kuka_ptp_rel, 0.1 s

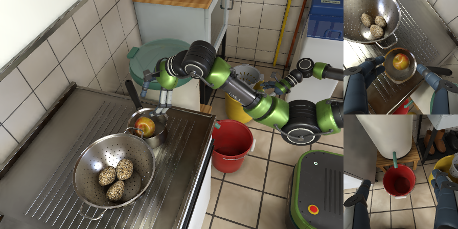R joints 17 -15 96 63 -64 38, 506 -224 607, 73 2 -69, -4 -100 -7, 126, tips 0 -75 146, 12 74 147, -12 74 147. L joints 6 48 82 14 -74 126, 826 308 1012, 46 34 -82, 74 -65 15, 67, tips 0 43 145, 12 -42 147, -12 -42 147. Torso joints 477. Camera 501 808 1627, 30 -58 -76, -93 -35 -9

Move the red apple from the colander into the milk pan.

END
